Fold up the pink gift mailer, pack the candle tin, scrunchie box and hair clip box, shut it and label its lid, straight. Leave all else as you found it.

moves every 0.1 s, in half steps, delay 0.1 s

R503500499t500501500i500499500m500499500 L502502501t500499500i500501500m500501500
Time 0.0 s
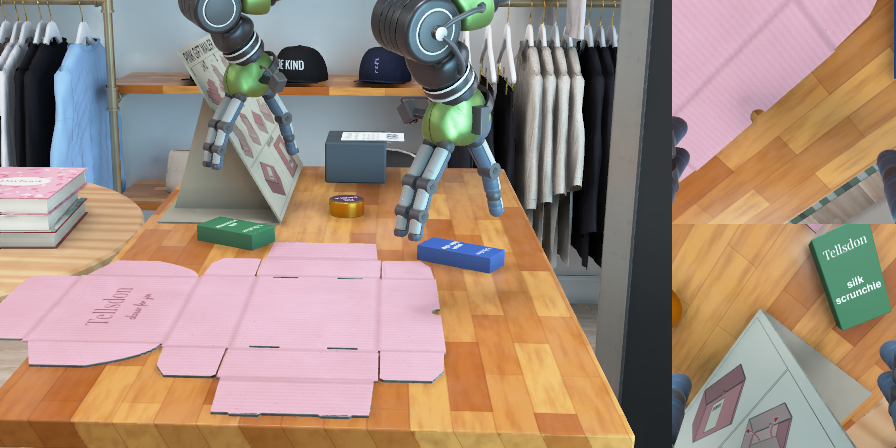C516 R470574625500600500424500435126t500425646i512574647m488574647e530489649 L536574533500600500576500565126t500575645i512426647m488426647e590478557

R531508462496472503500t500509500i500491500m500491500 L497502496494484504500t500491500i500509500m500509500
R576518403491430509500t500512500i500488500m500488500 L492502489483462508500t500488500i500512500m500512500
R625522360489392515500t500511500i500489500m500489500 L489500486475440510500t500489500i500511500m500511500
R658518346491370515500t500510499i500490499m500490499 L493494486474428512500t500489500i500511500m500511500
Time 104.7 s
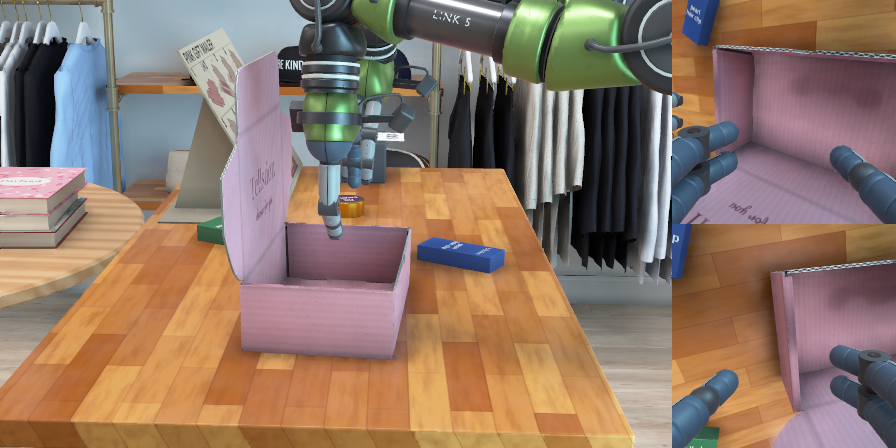C516 R509566561490597480487478403063t500459645i512540647m488540646e595516580 L502565519507587548487549414064t500541645i512460647m488460646e578516471

R503458499e498446499 L502458501e497446501
R503476499e498462499 L500476500e499462502
hold
hold
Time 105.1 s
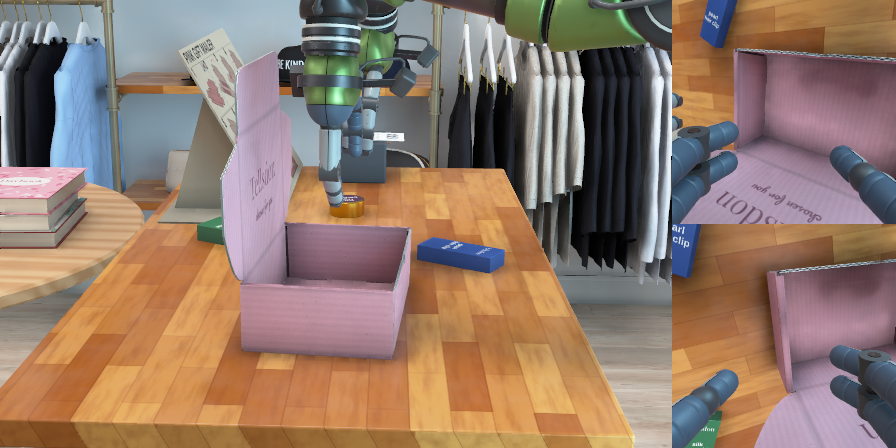C516 R509558561490597480487478403063t500459645i512540647m488540646e595508580 L502557519507587548487549414064t500541645i512460647m488460646e578508471

hold
R524516544505510503500t500496500i500504500m500504500 L497508454496498500500
R544530589511518505500t500495500i500505500m500505500 L492518408491498500500
R561542624514526507500 L488526371488498503500
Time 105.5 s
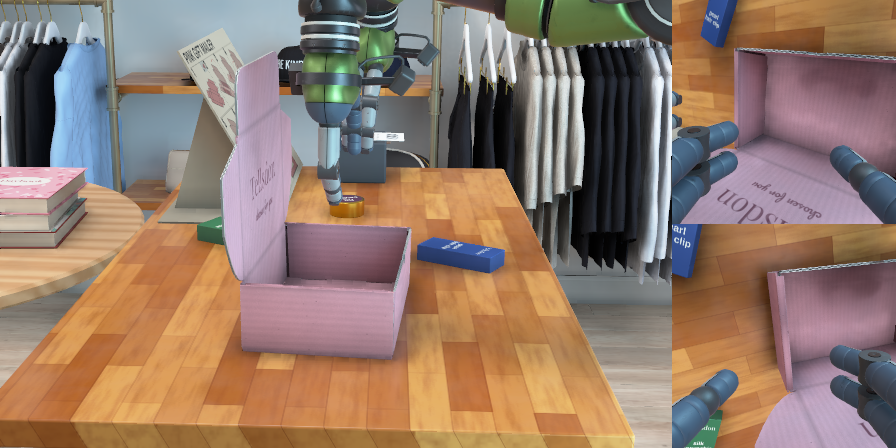C516 R510558562490597480486479403064t500459645i512540647m488540646e596507581 L502557518507588548487548413064t500541645i512460647m488460646e578507471

R562544631516528508500i500503500 L486528359488498503500
R544542622516528508500 L487528357486500502500
R512538607517526506500 L484528355486500502500
R452530579515524505500 L484530355485500504500
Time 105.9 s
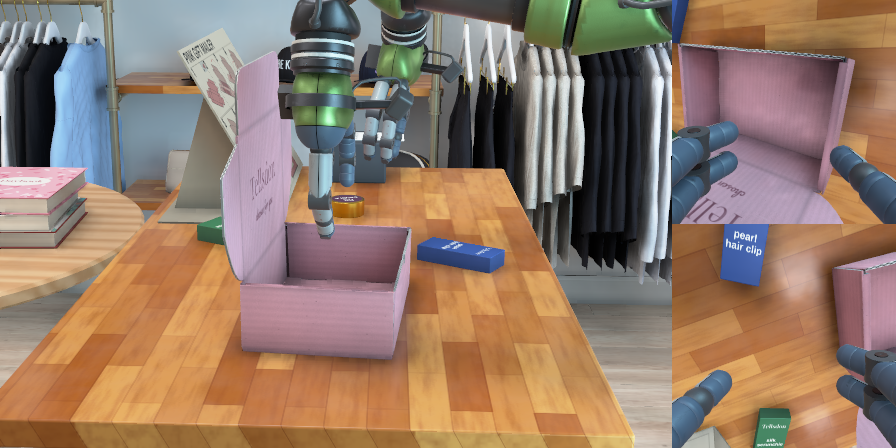C516 R519565583484598490472486405073t500454645i512545647m488544646e609505581 L499561496506590542487543410064t500541645i512460647m488460646e582507469

R400522553514520504500 L484528364486498502500
R360514534514518504500 L488522402488498501500
R349512526512518503500 L494512446
R345510525512518503500
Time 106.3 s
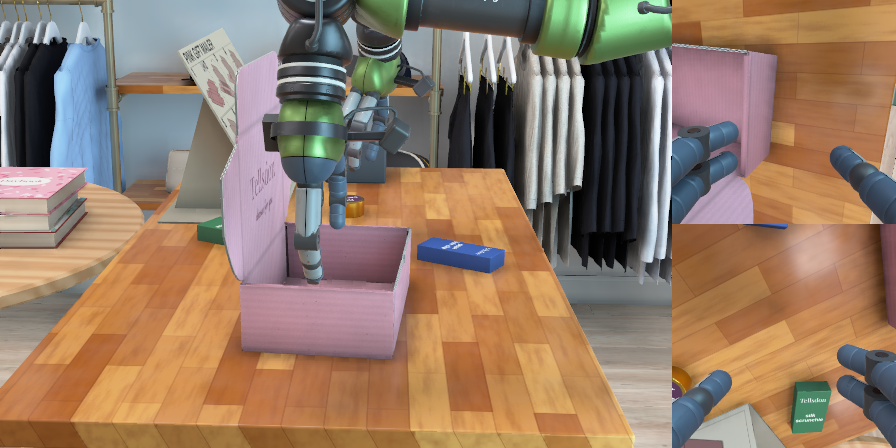C516 R506569594481598500460492409073t500454645i512545647m488544646e596507579 L497565474505593536487536408064t500541645i512460647m488460646e582507468

R348510524512518503500
R353512522512518503500
R363524520510516502500
R396558515508512502500 L502502501
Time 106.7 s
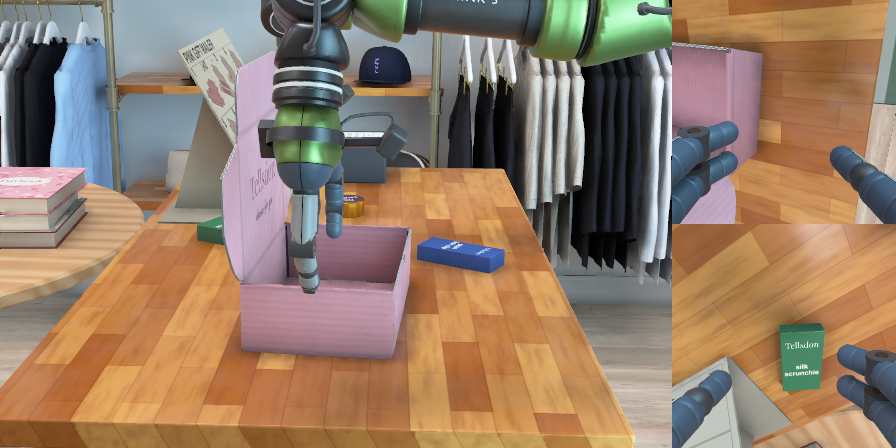C516 R480571598480598509451497413073t500454645i512545647m488544646e569505579 L496566471505594534487535407064t500541645i512460647m488460646e583507468

R436588510
R473578505
R493546501
hold
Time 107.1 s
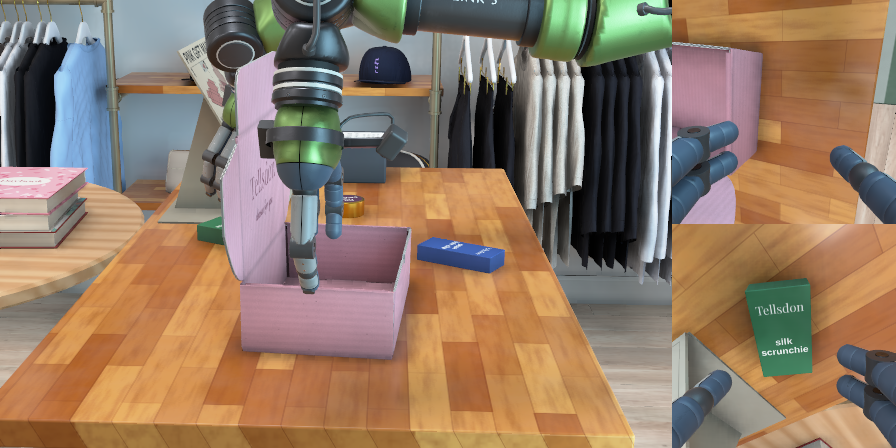C516 R466582601480597513446501416073t500454645i512545647m488544646e549498579 L496566471505594534488534407064t500541645i512460647m488460646e583507468

hold
hold
hold
hold
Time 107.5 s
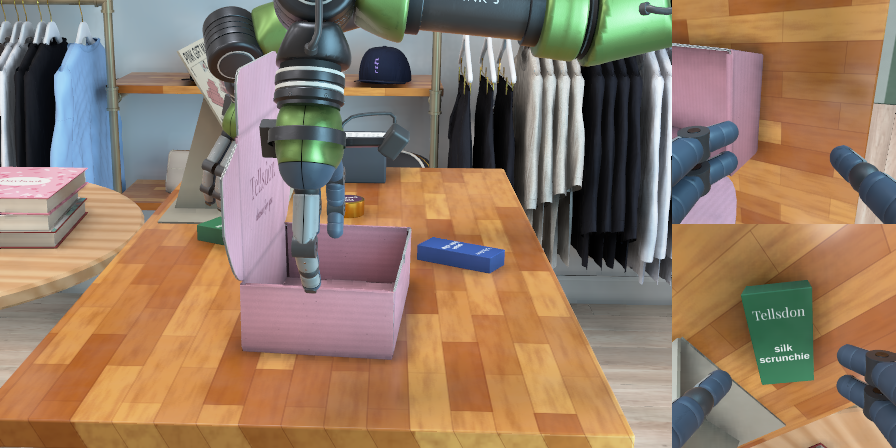C516 R466584601480597513446500416073t500454645i512545647m488544646e548498578 L497566471505594534487534407064t500541645i512460647m488460646e583507468

hold
L500502500
L500500500
hold
hold
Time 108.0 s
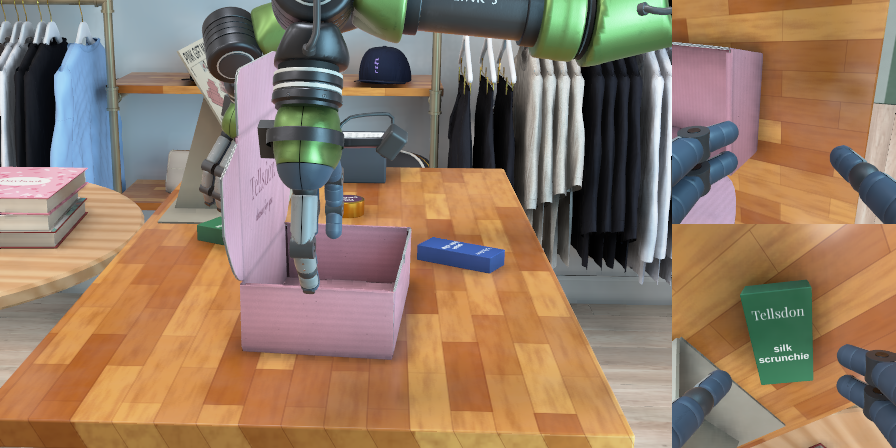C516 R466584601480597513446500416073t500454645i512545647m488544646e548498578 L496566471505594534488534407064t500541645i512460647m488460646e582507468

hold
R502538501
R499572502500498500500
R499584502
R499570502
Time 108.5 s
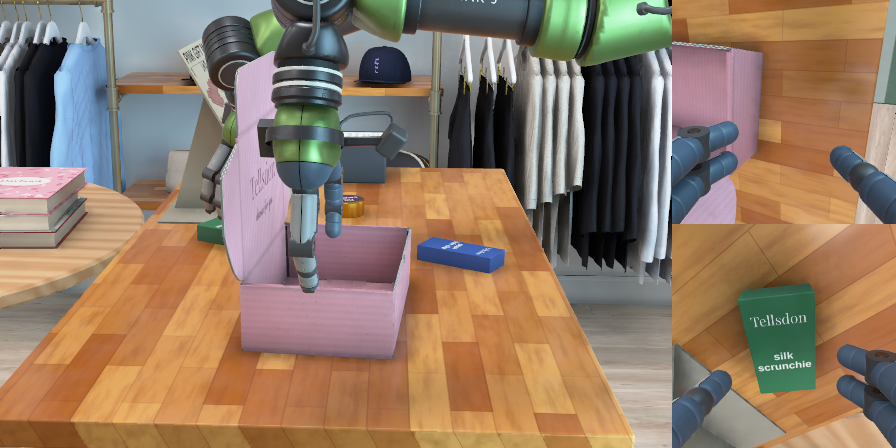C516 R466589601480597513447500415073t500454645i512545647m488544646e544496579 L496566471505594534487534407064t500541645i512460647m488460646e582507468

R502542501
R503522499
hold
hold
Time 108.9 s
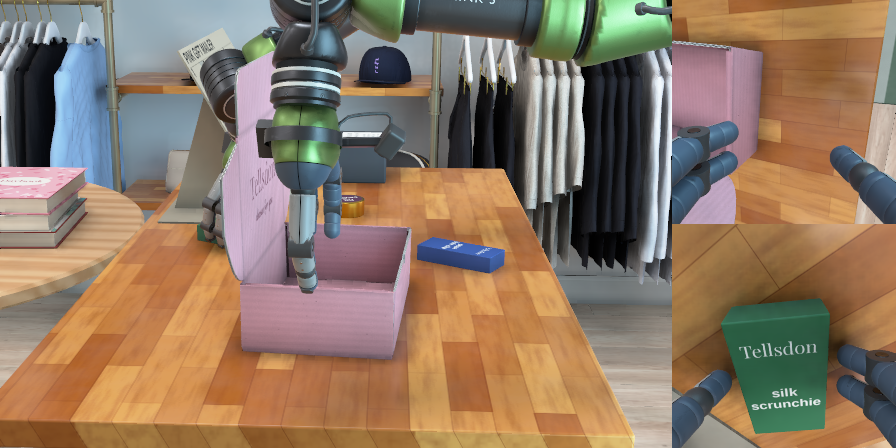C516 R465597601480597513447500415073t500454645i512545647m488544646e535490579 L496566471505594534488534407064t500541645i512460647m488460646e582507468

hold
hold
Rt500505500i500495500m500495500
hold
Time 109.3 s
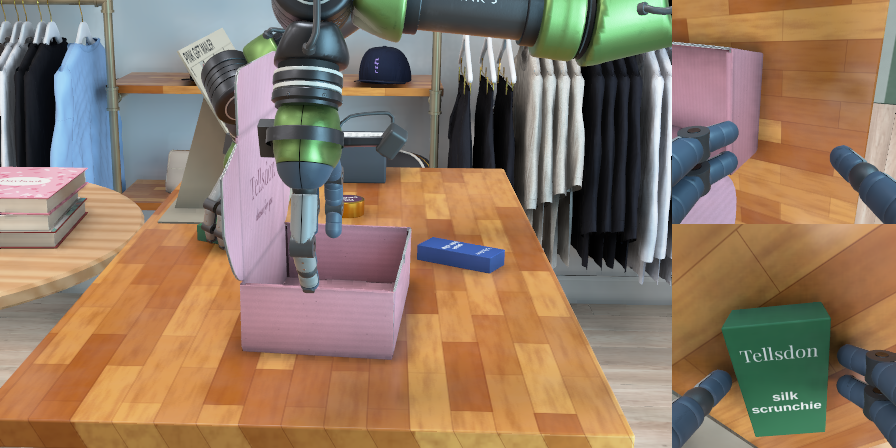C516 R466598601480597513447500415073t500454645i512545647m488544646e535490579 L496566471505594534487534407064t500541645i512460647m488460646e582507468

Rt500505500m500495500
Rt500505500i500495500m500495500
Rt500505500i500495500m500495500
Rt500505500i500495500m500495500
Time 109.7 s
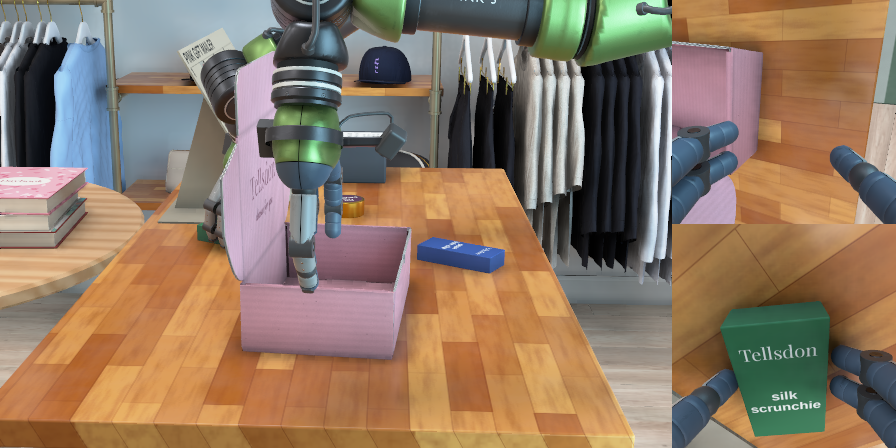C516 R466597601480597513447500415062t500461645i512540647m488539646e535490579 L496566471505594534488534407064t500541645i512460647m488460646e582507468

Rt500505500i500495500m500495500
Rt500505500i500495500m500495500
Rt500501500i500495500m500500501
Rt500499500i500495500
